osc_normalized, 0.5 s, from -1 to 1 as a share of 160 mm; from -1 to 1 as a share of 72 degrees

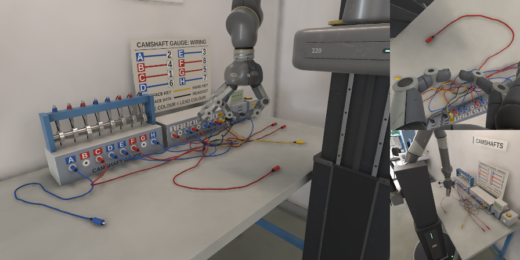R 62 -299 1021, 0 0 -100, 83 -56 0, 14, tips 0 -20 158, 30 125 157, 0 17 160, -30 124 157. Base. Camera 662 217 1255, -59 -74 -33, -77 63 -4

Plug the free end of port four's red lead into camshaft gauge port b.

[0.000, 0.000, 0.000, 0.000, 0.000, 0.000, 0.81, 0.000, 0.000, 0.000, 0.000, 0.000, 0.000, 0.000, 0.000, 0.000, 0.000, 0.000, 0.000, 0.031, 0.001, 0.049]
